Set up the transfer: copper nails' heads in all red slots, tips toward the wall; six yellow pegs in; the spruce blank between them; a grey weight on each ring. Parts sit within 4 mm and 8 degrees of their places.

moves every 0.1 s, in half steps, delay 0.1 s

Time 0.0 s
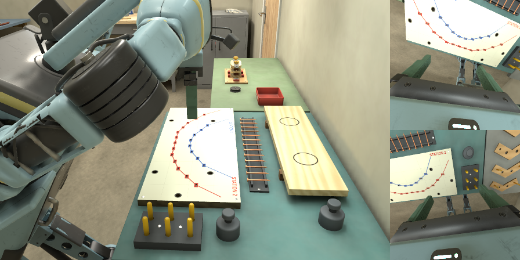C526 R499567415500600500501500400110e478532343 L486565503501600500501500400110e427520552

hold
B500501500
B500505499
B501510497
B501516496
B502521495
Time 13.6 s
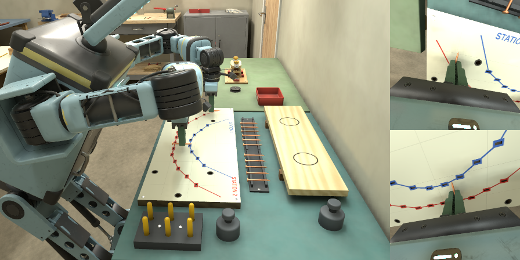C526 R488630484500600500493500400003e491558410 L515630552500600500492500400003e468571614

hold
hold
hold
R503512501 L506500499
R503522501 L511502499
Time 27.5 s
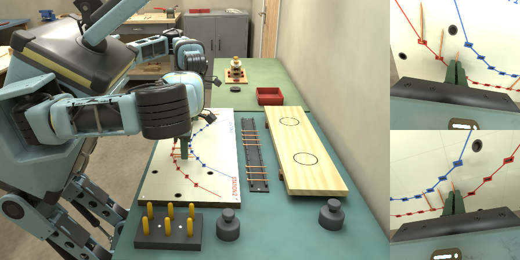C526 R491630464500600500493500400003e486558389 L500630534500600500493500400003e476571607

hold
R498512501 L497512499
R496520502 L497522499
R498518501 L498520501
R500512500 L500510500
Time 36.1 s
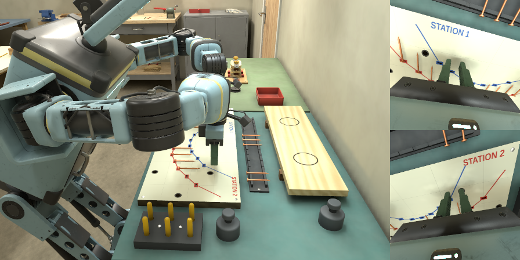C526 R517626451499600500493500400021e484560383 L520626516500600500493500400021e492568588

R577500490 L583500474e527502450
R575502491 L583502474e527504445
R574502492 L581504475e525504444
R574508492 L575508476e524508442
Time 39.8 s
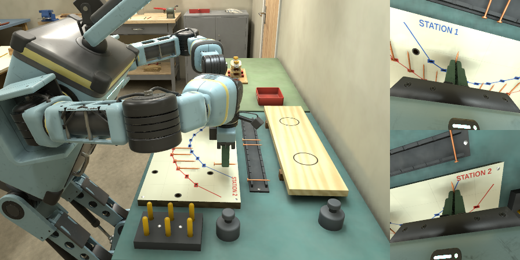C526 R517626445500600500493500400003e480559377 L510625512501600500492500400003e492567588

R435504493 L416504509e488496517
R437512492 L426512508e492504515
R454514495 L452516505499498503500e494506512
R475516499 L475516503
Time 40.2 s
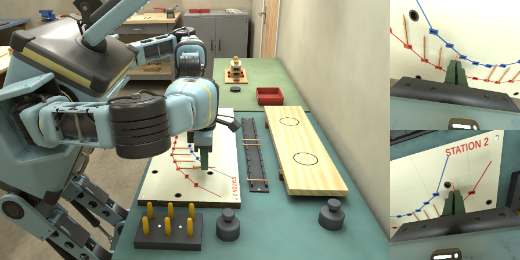C526 R503627444501600500493500400003e477558372 L493627514501600500492500400003e489567591

R490516498 L489514501
R497510499 L497510499
R500504500 L500504500
hold
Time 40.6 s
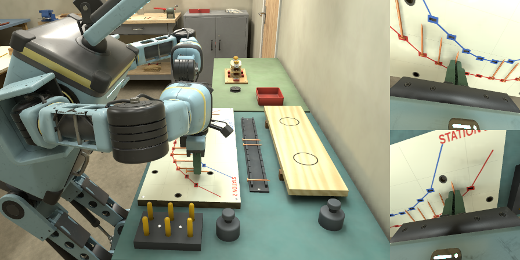C526 R501630443500600500492500400003e477560372 L491630514500600500493500400003e489568591

hold
hold
R500512500 L500512500
R498522501 L498522501
R498520501 L498520501
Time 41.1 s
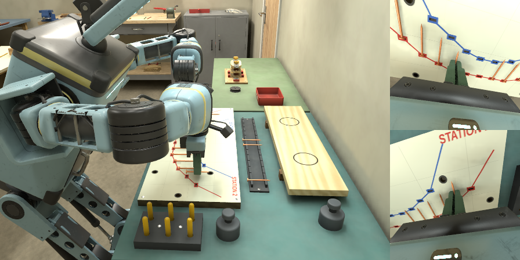C526 R501632443500600500493500400003e477561372 L491631514500600500493500400003e490570591

R500510500 L500512500
R504506498 L502506499
R506506499 L506504499
R506504499
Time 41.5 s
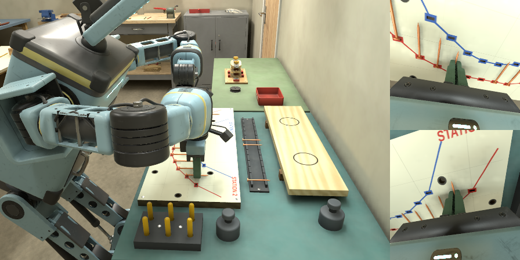C526 R501634444500600500493500400003e477562372 L491633514500600500493500400003e490570591

R504502500500500500518 L504504500500500500518
hold
hold
hold
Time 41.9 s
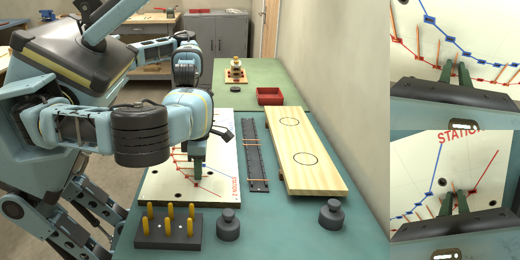C526 R501634444500600500493500400021e478562372 L491633514500600499493499400020e490571591

R502500499 L502502504
R504490498 L504490503
R508476498 L509476500
R525468497 L531466492
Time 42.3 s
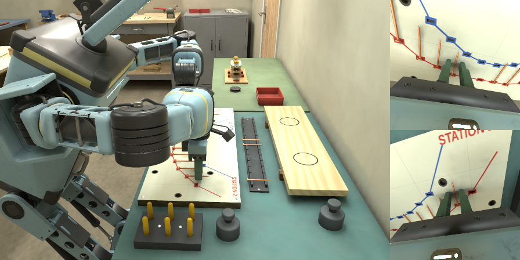C526 R502631443500600500493500400021e477561372 L492631514500600500493500400021e490569591

R544470495 L557466484
R557480495 L577478479
R562490495 L588490476e520492466
R564496494e512498521 L592498474e521494459
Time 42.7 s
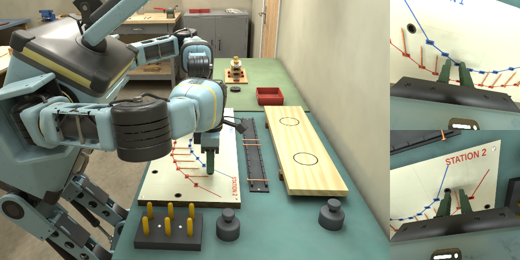C526 R514627442499600500492500400021e479560375 L507626510500600500493500400021e493567586

R564498494 L592498474
R564498494 L590500475
R562504495 L591504477
R564500494 L593502476
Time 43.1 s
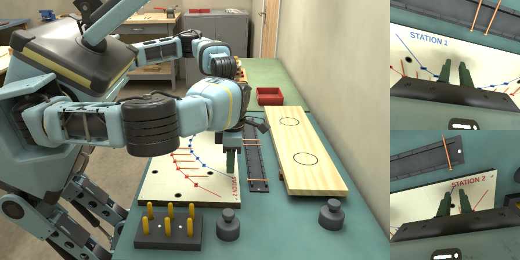C526 R527626441499600500493500400021e482561380 L528625504499600500493500400021e498568576

R564502494 L588504476e519500442
R562508495 L580508478
R559512494 L571512482501500497500
R542518496 L546518489
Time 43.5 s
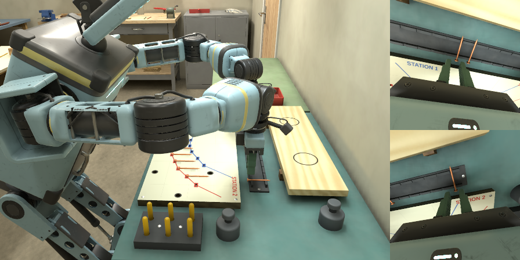C526 R541628439499600500493500400021e486564387 L545627500499600500493500400021e501569563

R523520498 L523520493
R509516500 L510516498
R502508499 L502510499
R500504500
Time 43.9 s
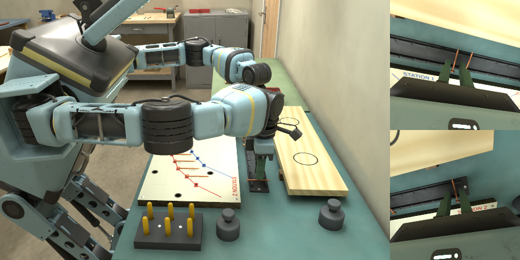C526 R544631439499600500493500400021e487566389 L549630499500600500493500400021e502572560

L500502500
R500500500
hold
R500500500 L499502498
R500510500 L497512499
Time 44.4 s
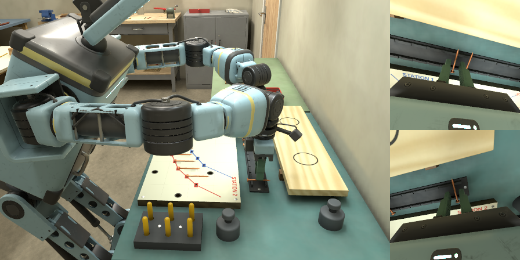C526 R544631439499600500492500400021e487566389 L549631499500600500493500400021e502572560

R502522499 L497522499
R502522499 L500520500
R500514500 L500512500
L500506500
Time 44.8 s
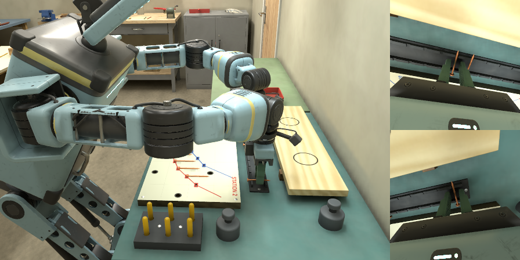C526 R544635439499600500492500400021e487568389 L548634499500600500493500400021e502574560

hold
hold
R500500500499500498479 L500500500500500500479
hold
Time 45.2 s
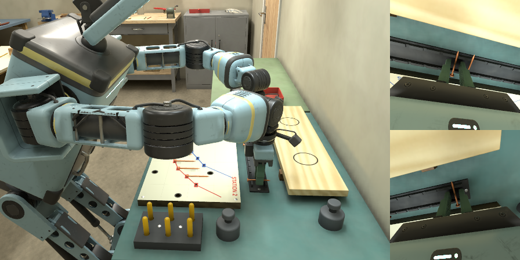C526 R544636439500600500493500400013e487568389 L548635499500600500493500400020e502574560

hold
hold
R500498500 L500498500
R500486500 L500486500
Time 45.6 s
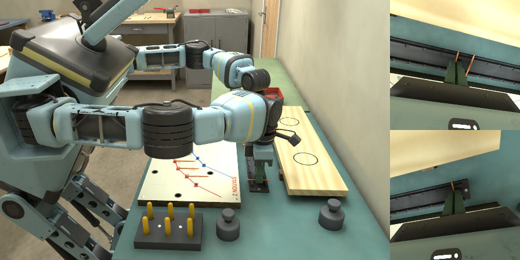C526 R544635439500600500493500400003e487568389 L548635499500600500493500400003e502574560

R497474499 L496472500
R483466497 L472462502
R466464494e485472474 L445460506e492472535
R455470493501500502500e480472467 L422470508e489474543
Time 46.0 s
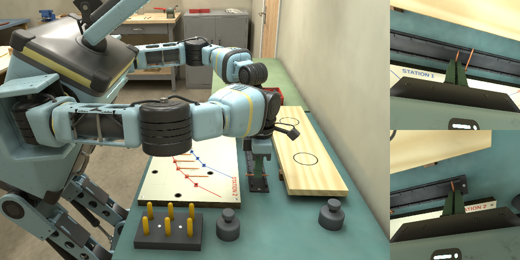C526 R541629438500600500493500400003e485564386 L542627499501600500493500400003e501570565

R447482492 L411486509e486486546
R445490491 L407494509e486494544
R445496491 L407498509e486494540
R445498491 L404500508e487492533
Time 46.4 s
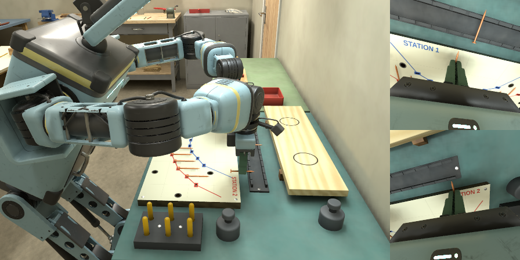C526 R529626437500600500492500400003e481561378 L522625501501600500493500400003e498567574

R445500491 L404502508e489498527
R445500491 L405500510e489496527
R444504489 L408502510e491494518
R444504489 L415504507
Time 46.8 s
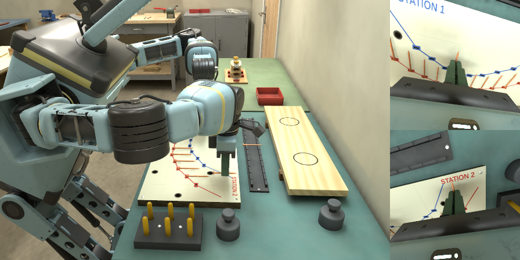C526 R517626434500600500492500400003e476560370 L502626503501600500493500400003e495566580

R449506491 L427508506
R462518494 L449518504
R477518498 L472518502
R488516499 L489514501
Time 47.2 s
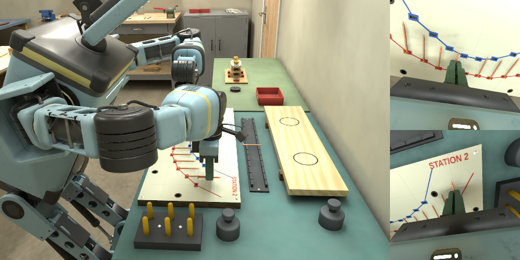C526 R508629433500600500493500400003e473561366 L490629504500600500493500400003e495567581

R497510499 L498508501
L500504500
hold
hold
R499510498 L500512500
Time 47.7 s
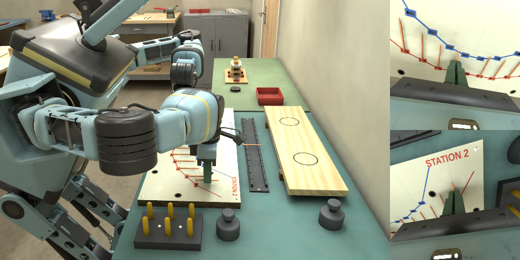C526 R508630433500600500492500400003e473561366 L490630504500600500493500400003e495568581

R497520499 L497522499
R497520499 L497520499
R500510500 L500510500
R503506501 L503506501
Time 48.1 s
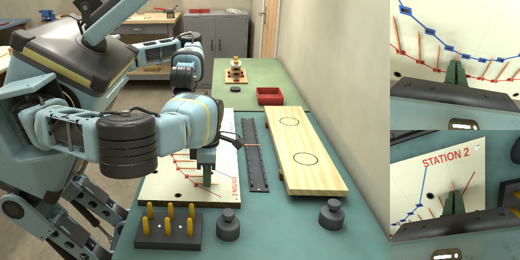C526 R507633433500600500492500400003e473563366 L490633504500600500493500400003e496570581

R506506499 L506506499
hold
R504504500501500497518 L504504500500500500518
L503504501
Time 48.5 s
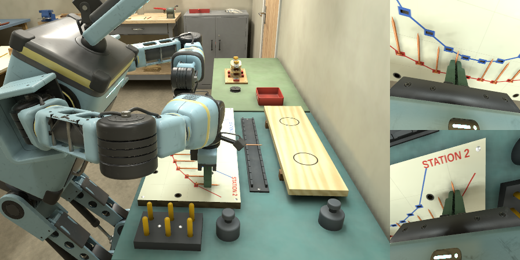C526 R508634433500600500493500400003e473563366 L490633504500600500493500400003e495570581

R502502499
hold
R503500496 L503502496
R501488497 L503490496
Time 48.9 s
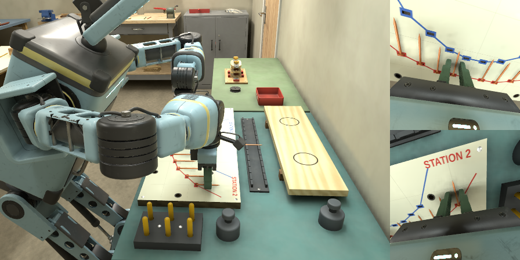C526 R508634433500600500493500400021e473563366 L490633505500600500493500400020e495570581

R501474497500500500511 L509476496
R500454496500502500500 L531466492
R497442488 L556466487e504476485
R492442477500504500500e477472484 L577476481
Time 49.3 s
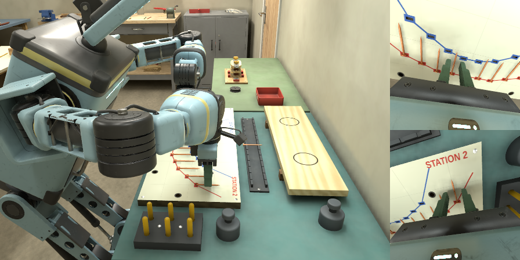C526 R508626432500600500492500400032e471560365 L495628503500600500493500400021e496567579

R488448466500506500500e469472477 L587490479
R488458455500506500500 L591496477
R483472446 L592502479
R481486441501504502500 L591502477
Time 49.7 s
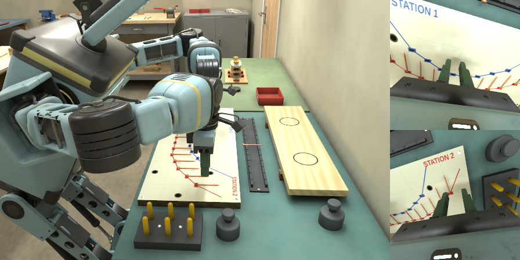C526 R505616424500600500488500401032e462556358 L514625498499600500493500400021e498567573

R480492439500506500500 L591502477
R480498439498506501500 L591502477
R480502439498504501500 L591504477e512502446
R482506438500504500500 L584508480
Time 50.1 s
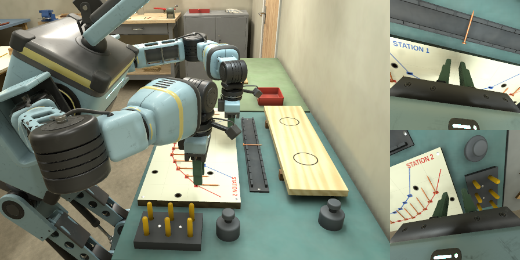C526 R501615410500600500484500401032e451559349 L534626493499600500493500400021e502568561

R481508441e449514471 L569510483
R486512456e462508480 L548518489
R493516475 L526522494
R498514490 L511518499
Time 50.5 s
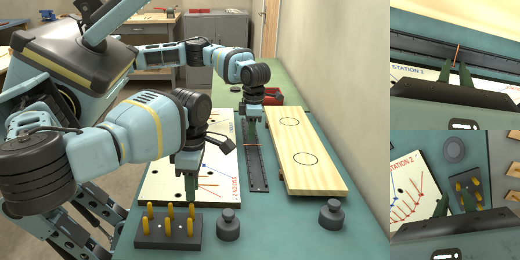C526 R497617399500600500483500401032e443562344 L547629490499600500493500400021e503571553

R499510498 L502510499
hold
hold
R500500500
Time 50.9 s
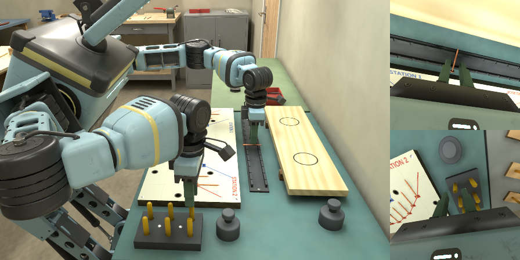C526 R497619399500600500483500401032e443562344 L548630490500600500493500400021e503572553

hold
L500502500
L500512500
L500522500
L500522500
L500514500
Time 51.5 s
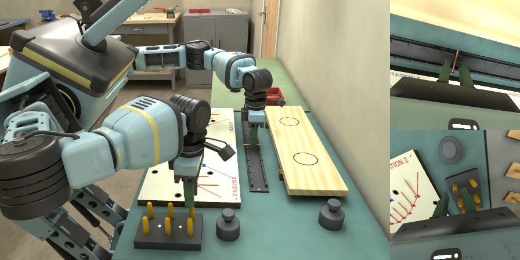C526 R497619399500600500483500401032e443562344 L548633490500600500493500400021e503574553

hold
hold
L500500500500502500479
hold
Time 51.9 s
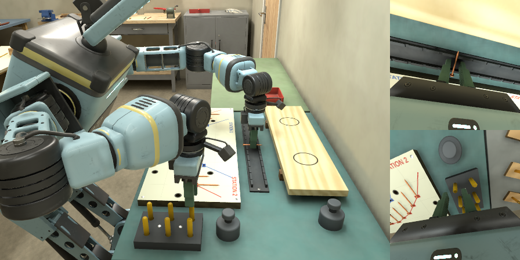C526 R497619399500600500483500401032e443562344 L548635490500600500492500400020e503574552

hold
hold
L500498500
L500486500
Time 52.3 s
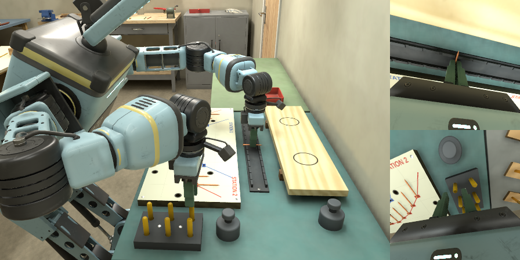C526 R497619399500600500483500401032e443562344 L548635490500600500492500400003e503574552

L496472500
L472462502
L446462503
L426472506e492474544
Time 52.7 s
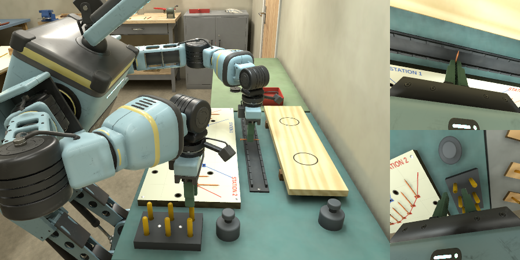C526 R497619399500600500483500401032e443562344 L542627490500600500492500400003e503570557

L410484507e489476547
L404494508
L404500508
L406502507
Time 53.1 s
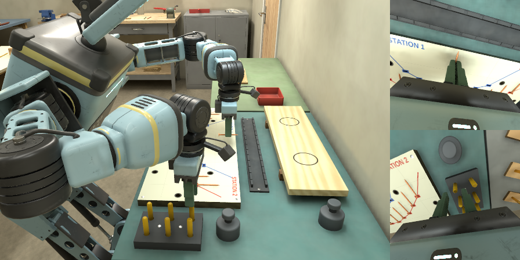C526 R497619399500600500483500401032e443562344 L522625492500600500492500400003e500567566

R500500500 L405500505
L408500506e494490516
L408502506e495488513
L415504507
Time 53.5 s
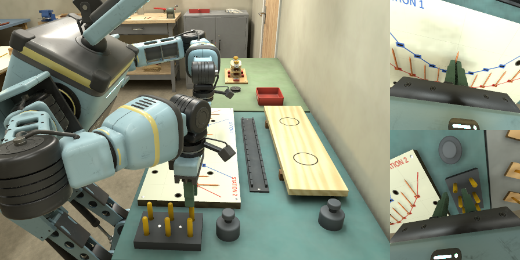C526 R497619399500600500483500401032e443563344 L501626494500600500492500400003e499566570

L427508506
L450514502
L471518500
L489516501
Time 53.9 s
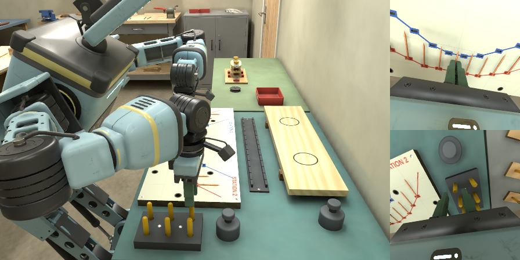C526 R497619399500600500483500401032e443563344 L490628494500600500492500400003e499567571

L498510501
L500504500
hold
hold
R500514500 L498510501
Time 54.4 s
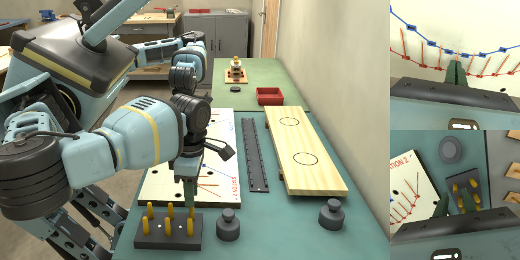C526 R497619399500600500483500401032e443563344 L489630494500600500492500400003e499568571

R499528498 L497520499
R499532498 L497518499
R500528500 L500512500
R500520500 L503506501
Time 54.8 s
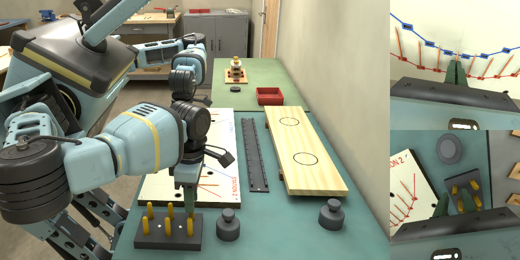C526 R497624398500600500483500401032e443565344 L489633494500600500492500400003e500570570

R500514500 L504506500
L506504499
hold
hold
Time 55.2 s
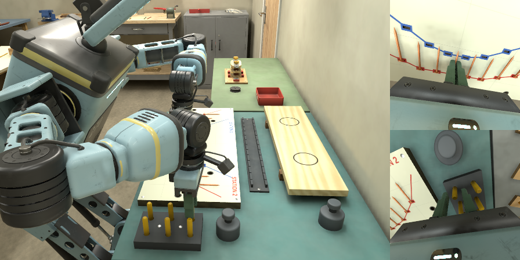C526 R497627398500600500483500401032e443566344 L489633494500600500492500400003e500570570

R502500499500500500468 L503504501500498500518
hold
hold
R500502500
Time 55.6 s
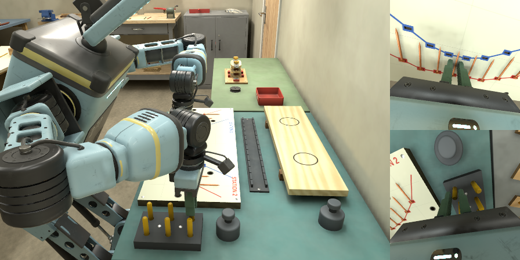C526 R497626399500600500483500401011e443566344 L490633495500600500493500400020e499570571

R500500500 L501500497
R500488500 L501490497
R501472502 L501474502
R502452513 L501460522500498500500e489468523
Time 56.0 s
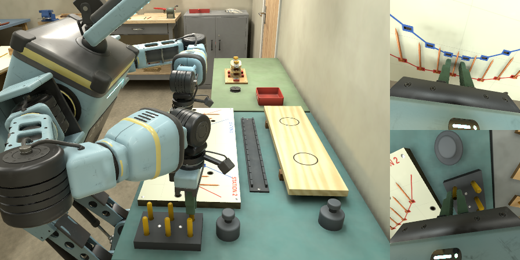C526 R497625398500600500483500401011e443565344 L490632494500600500493500400021e499569571

R501442530500496500500 L503452543500494500500e480470547
R503454563500492500500e541464527 L503456558500492500500e474476563
R505474590499488503500e568462545 L504466565500492500500
R508486605498484501500e576466553 L507468565500492500500
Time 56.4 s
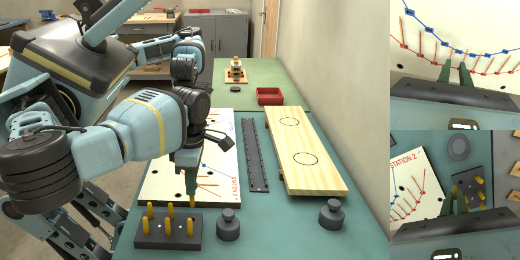C526 R498614408500600500487500401011e452558350 L490622504500600500497500400021e493563583

R505498608500482500500e577476561 L504472569500490500500
R506498606502482499500e573482565 L504472569500490500500
R506498606503482501500e570480573 L504474569501490502500
R506498606501480502500 L505474566501490502500
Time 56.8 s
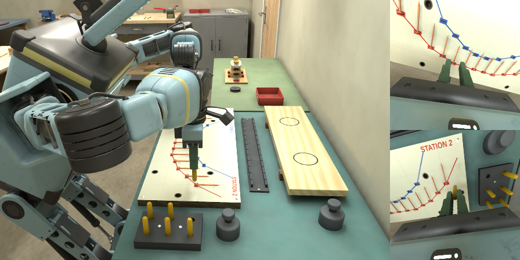C526 R499613432500600500500500400011e469553365 L491616519500600500504500400021e483562598

R506496606500478500500 L506474568502490499500
R506498606502478499500 L504474569502490499500
R506498606502480499500e549492590 L504474569500488500500
R505498604502480499500e543492595 L505474566500488500500
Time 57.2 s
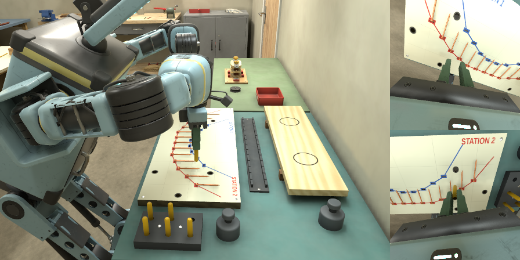C526 R501613455499600500517500401011e482551384 L492610534500600500512500401021e471562610

R506498606500480500500e536494596 L505474566500490500500
R508498605500480500500e532500600 L504474569500490500500
R507498608502482499500e525504601 L504474569501490502500
R506498606501484497500e517502601 L506474568502492499500
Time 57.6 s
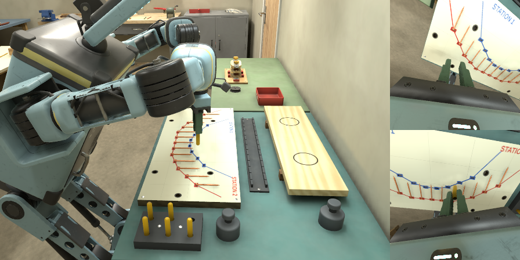C526 R502612479499600500531500405011e489550406 L493604549500600499520499402021e459564619

R507498603501486497500e510504601 L506474568502492499500
R505496590502488499500e504506589 L503474567500492500500
R505498575502492499500e499504573 L504474565500494500500
R503500554500496500500 L504480551
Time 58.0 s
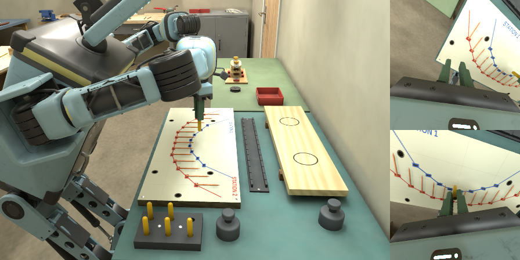C526 R503612500500600500540500409011e490551426 L494599564500600499526499403021e448566624

R502500537 L503486534
R501500522 L502492519
R501500511 L501496511
hold
